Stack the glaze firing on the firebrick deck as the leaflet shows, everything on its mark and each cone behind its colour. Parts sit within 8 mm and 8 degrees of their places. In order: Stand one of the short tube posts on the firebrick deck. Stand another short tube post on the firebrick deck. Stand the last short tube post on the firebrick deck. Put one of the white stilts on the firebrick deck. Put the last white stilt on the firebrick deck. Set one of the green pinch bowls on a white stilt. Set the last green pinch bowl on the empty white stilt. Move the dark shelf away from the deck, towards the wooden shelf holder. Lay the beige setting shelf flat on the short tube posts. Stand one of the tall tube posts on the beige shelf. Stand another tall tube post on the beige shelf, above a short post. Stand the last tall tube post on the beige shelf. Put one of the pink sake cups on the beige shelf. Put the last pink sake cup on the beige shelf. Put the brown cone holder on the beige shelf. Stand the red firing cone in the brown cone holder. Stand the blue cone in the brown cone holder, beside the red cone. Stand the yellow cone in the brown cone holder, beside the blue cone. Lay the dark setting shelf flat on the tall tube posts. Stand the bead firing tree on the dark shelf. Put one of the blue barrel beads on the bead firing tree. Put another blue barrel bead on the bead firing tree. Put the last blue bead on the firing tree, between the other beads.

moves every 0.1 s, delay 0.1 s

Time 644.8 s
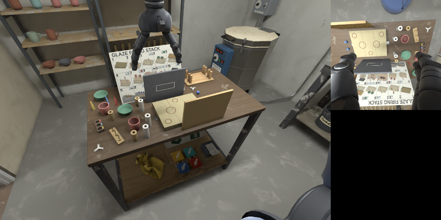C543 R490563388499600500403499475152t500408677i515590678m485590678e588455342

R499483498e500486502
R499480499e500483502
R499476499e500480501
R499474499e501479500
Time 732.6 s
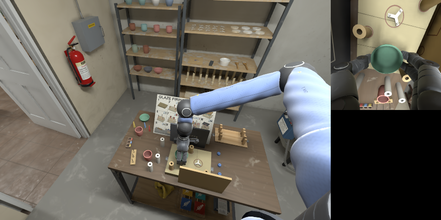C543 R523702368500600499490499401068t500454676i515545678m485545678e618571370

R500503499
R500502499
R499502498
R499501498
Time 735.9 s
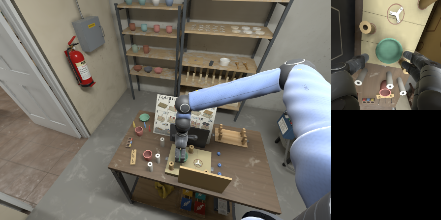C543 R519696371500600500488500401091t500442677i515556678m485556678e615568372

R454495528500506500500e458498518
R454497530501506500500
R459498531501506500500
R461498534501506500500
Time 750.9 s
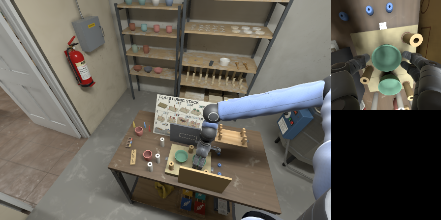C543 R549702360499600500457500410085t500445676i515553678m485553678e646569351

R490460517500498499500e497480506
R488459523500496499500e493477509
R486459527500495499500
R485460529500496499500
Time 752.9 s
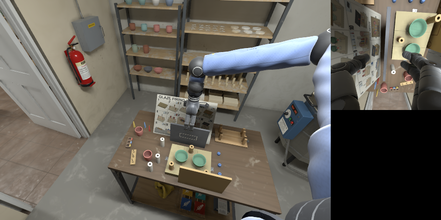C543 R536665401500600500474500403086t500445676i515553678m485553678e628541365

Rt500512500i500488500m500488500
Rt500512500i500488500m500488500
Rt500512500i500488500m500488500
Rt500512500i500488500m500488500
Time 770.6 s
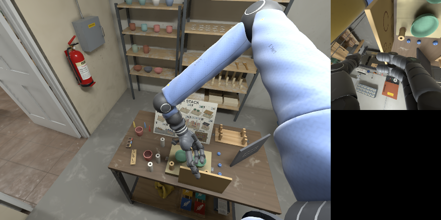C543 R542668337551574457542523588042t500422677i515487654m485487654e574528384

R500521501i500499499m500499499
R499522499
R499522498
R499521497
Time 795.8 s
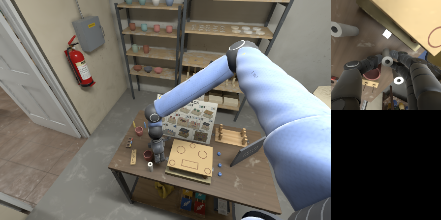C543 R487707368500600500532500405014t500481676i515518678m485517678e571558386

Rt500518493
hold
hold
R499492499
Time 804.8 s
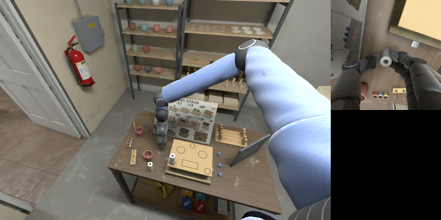C543 R494707398499600500498500400019t500476677i515518678m485516678e579557385

Rt500516494i500490497m500492496
Rt500514495m500491496
Rm500490496
hold
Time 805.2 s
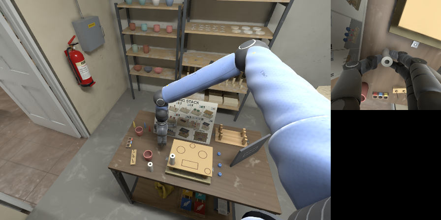C543 R494707398500600500498500400014t500480676i515518678m485517678e579557385

Ri500490496
hold
R499495499
R499488499
R502478498
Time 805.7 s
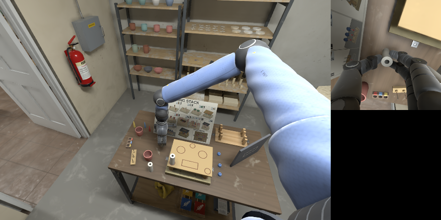C543 R494706398499600500498500400014t500480676i515517677m485517678e579556385

R506469496
R513460494t500514494i500489496m500488495e519475496
R520455491t500516494i500487496m500487495e526470492
R526455488t500518492i500486495m500485494e534471489
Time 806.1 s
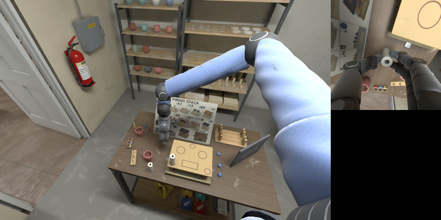C543 R498694396499600500498500400014t500480676i515517677m485516678e585551383

R534462485499500499500t500518493e540478486
R540466486e542479484
R546477483e545486481
R549486481498500499500e549493478
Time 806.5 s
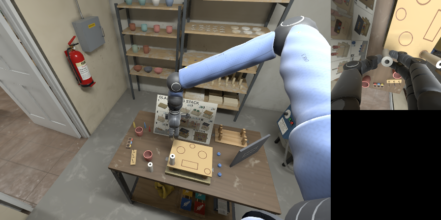C543 R513678390499600500498500400014t500480676i515517678m485516678e602538378

R551490481e548496476
R548494483e550505474
R542500484e545518475
R532507487e535520480
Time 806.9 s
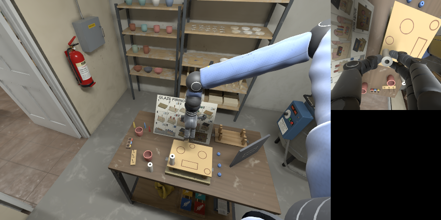C543 R534675383499600499498499400014t500480676i515517678m485516678e623535368

R517511494
R506511497
R500505498
R499500499500500499500
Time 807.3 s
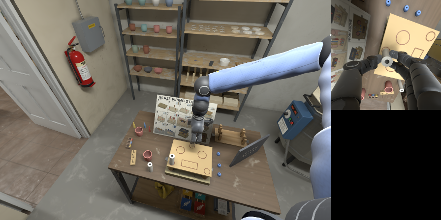C543 R540679381500600498498498400014t500480676i515517678m485516678e631542362

hold
hold
hold
hold
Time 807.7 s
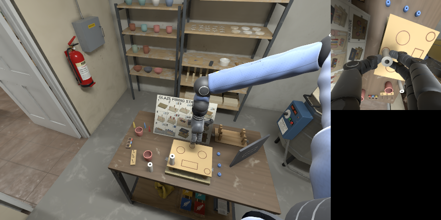C543 R541679381500600498498498400014t500480676i515517678m485516678e631542363

R497500499
R496502499500500499500
R497504499
R498504498
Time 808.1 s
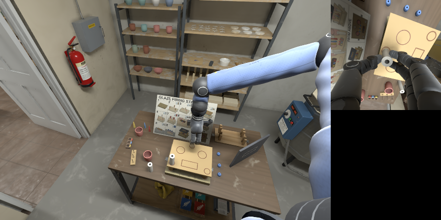C543 R540680381501600498498498400014t500480676i515517678m485516678e630542363

R499503498
R500501498
R500501498
R499501498
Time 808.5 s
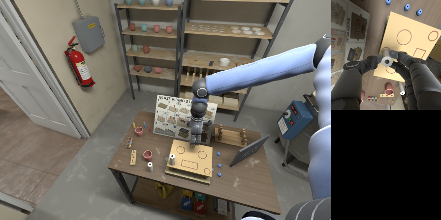C543 R540682381501600498498498400014t500480676i515517678m485516678e629543364

hold
R499500499
R499501499
R499498499
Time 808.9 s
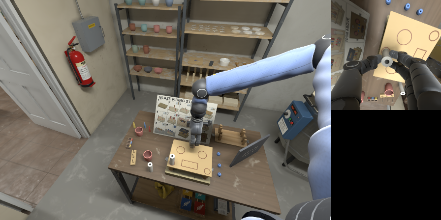C543 R540683381501600498498498400013t500481676i515517678m485516677e629544364

hold
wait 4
Rt500514495i500489496m500488496
R500499498t500505498i500496498m500495498
Rt500499500i500501500m500501500
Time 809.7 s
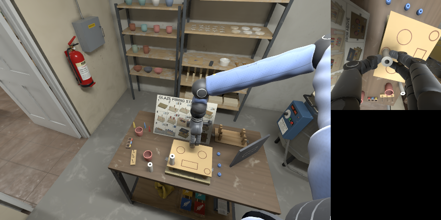C543 R540683381501600498498498400014t500480676i515517678m485516678e629544364

Rt500498500i500502500m500502500
Rt500497500i500503500m500503500
Rt500496500i500504500m500504500
Rt500495500i500507500m500507500
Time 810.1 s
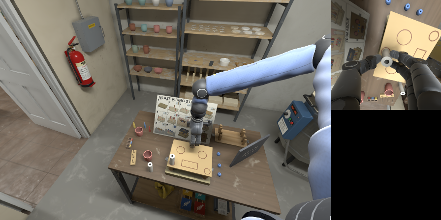C543 R540683381501600498498498400020t500477676i515520678m485519678e629544364

R499498499t500497500
hold
Ri500501500
hold
hold
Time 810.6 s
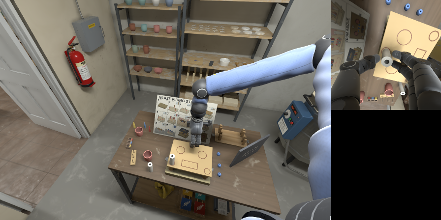C543 R540683381501600498498498400029t500473676i515526678m485525678e629544364

R499488499t500497500i500503500m500503500
R497478498500501500500
R488473496500502500500
R476476493500503499500
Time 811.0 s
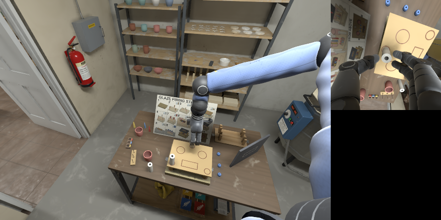C543 R539677380501600498496498400034t500471676i515528678m485528678e630542363

R461486490500505499500t500499500e471494518
R450498487500507500500e458500524
R447504486500507500500e454504525
R447506485500507500500
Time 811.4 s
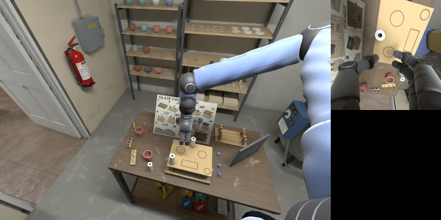C543 R522673377501600498488498401036t500470676i515529678m485528678e618539370

R448508483501508501500
R450510481501508501500e454513518
R452513478501507501500
R454516475501507501500
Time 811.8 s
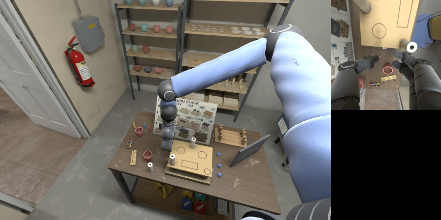C543 R501678370501600499477499403036t500470676i515529678m485528678e596543380

R456520472500507501500
R459522473500507501500e456523510
R464524475501506501500
R471523479501505501500
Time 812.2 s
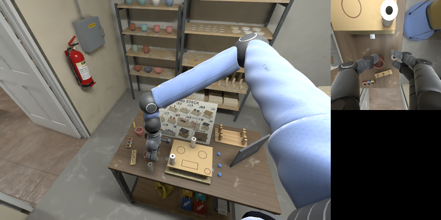C543 R483686359501600499467500406036t500470676i515529678m485528678e575551385

R482520485
R491518492500501500500
R497510496
R499502498
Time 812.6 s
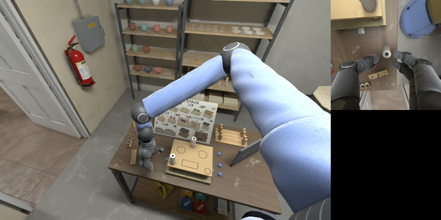C543 R477695354501600499463500407036t500470676i515529678m485528678e565560387

hold
R499499499
R499501499
R500508499
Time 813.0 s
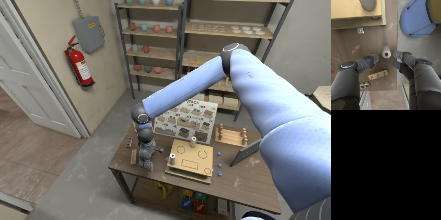C543 R476695354500600500463500407036t500470676i515529678m485528678e564560387

R500516498501500501500
R500520498
R500520499e500514498
R499516499
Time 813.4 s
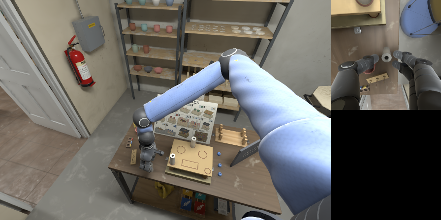C543 R477703354500600500463500407036t500470676i515529678m485528678e564565386

R499511498
hold
hold
hold
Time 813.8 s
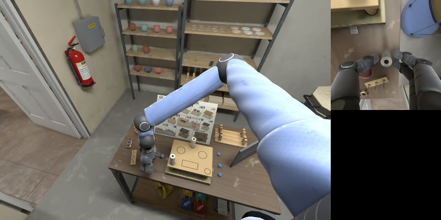C543 R477708354500600500463500407036t500470676i515529678m485528678e564570386

R499499499
Rt500504500i500496500m500496500
Rm500495500
Rt500504500i500496500
Rt500504500i500496500m500495500
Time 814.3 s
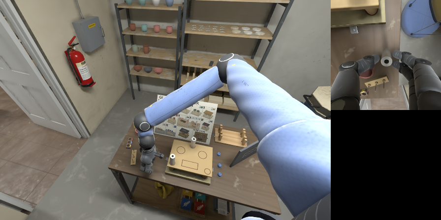C543 R477708354500600500463500407031t500473676i515526678m485526678e564570386

R500499499t500504500i500496500m500495500
Rt500504500i500496500
Rt500504500i500496500m500495500
Rt500504500i500496500m500495500
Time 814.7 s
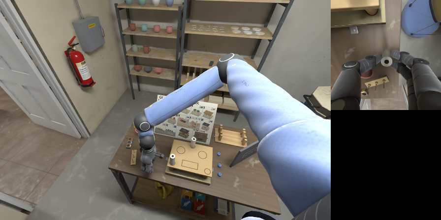C543 R477708354500600500463500407021t500477676i515522678m485520678e564570386

Rt500499500i500496500m500495500
Rt500499500i500495500m500501500
Rt500504499i500498499m500497499
Rt500513496i500494498m500493497
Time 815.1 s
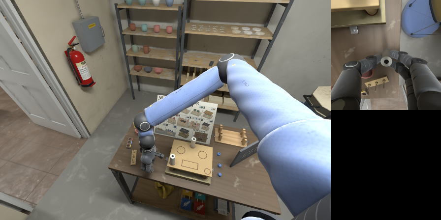C543 R477708354500600500463500407018t500477677i515518678m485517678e564570386

Rt500516494i500492496m500489496
hold
Rt500513495i500490496m500489496
hold
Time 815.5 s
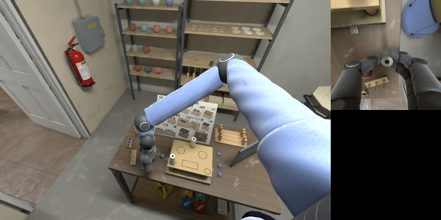C543 R477708354500600500463500407014t500481676i515518678m485517678e564570386

hold
R499492499
R500484498
R505476495500499500500
R511471490500498500500
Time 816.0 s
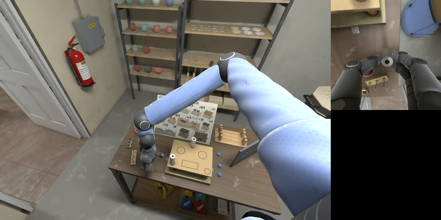C543 R477705354499600500464500407014t500481676i515518678m485517678e564568386

R520466483500497500500t500513495i500489496m500488496e519476499
R527467477500495499500t500515494i500488496m500486495e522475499
R531468476499494499500t500517493i500486495m500485494e528478497
R534470475499494499500t500518493m500485494e532480496
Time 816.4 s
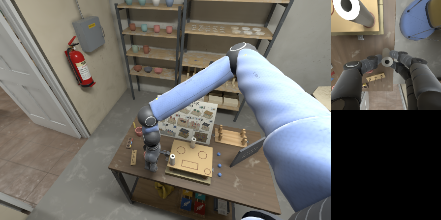C543 R485692347499600501468501405014t500481676i515518678m485517678e572558386

R537472478499494499500
R539475481499494499500
R545481487499494499500e552487486
R549486495500494500500e559488481
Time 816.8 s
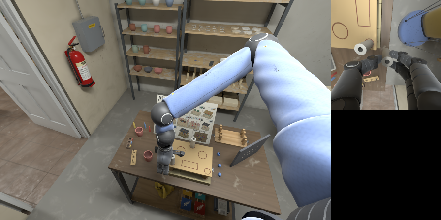C543 R501680338499600500477500403013t500481676i515518678m485517678e586550383

R550490500499495500500e566491475
R551492502499495499500e568492471
R551494502499495499500
R550493504500495499500
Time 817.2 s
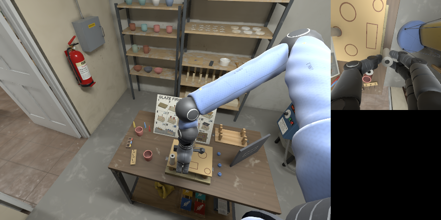C543 R522675337499600499485499401013t500481676i515518678m485517678e613545374

R551495503500494499500
R550496503499494499500e564499453
R544500503499496499500e554500456
R537505502500497499500e542505462
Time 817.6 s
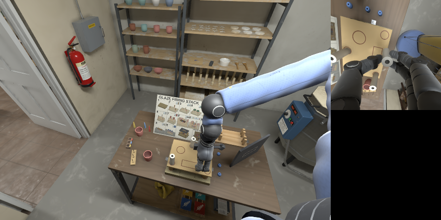C543 R544674339498600498494498400013t500481676i515518678m485517678e641545356

R523511501500497499500e525509476
R510513500e511509489
R502508500
hold
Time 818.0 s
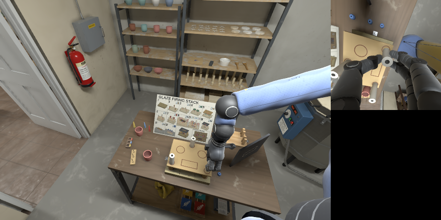C543 R555677341499600498497498400013t500481676i515518678m485517678e651547346

hold
hold
R500499498
hold
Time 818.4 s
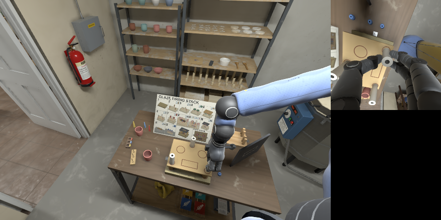C543 R555678341499600498497498400013t500481676i515518678m485517678e652547346

R499500499
R498502498501500501500
R497503498e507511494
R497504498e507514493
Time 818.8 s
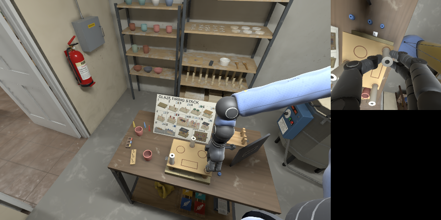C543 R555679341499600498497498400013t500481676i515518678m485517678e652547346

R498504499e506512495
R499503499e506509493
R500502498e507505495
R499501498
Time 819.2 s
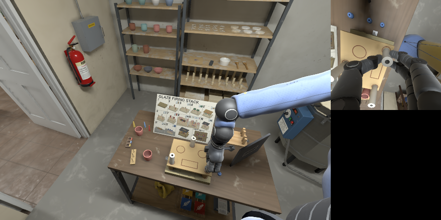C543 R555680340498600499497498400013t500481676i515518678m485517678e653551345

R499501499
R499501499
R499498499
hold
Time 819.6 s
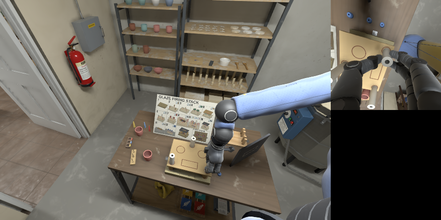C543 R555682341498600499497499400013t500481676i515518678m485517678e653553345

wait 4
R499499498t500513495i500489496m500488496
Rt500504499i500496499m500496499
Rt500499500i500501500m500501500
Rt500498500i500502500m500502500
Rt500497500i500504500m500503500
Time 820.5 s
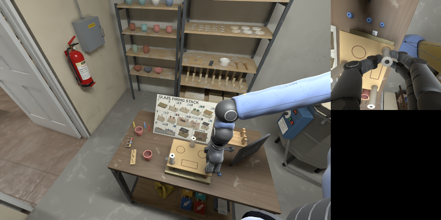C543 R555682340498600499497499400016t500480676i515518678m485517678e653553345

Rt500496500i500504500m500504500
Rt500494500i500506500m500508500
Rt500496500i500504500m500506500
hold
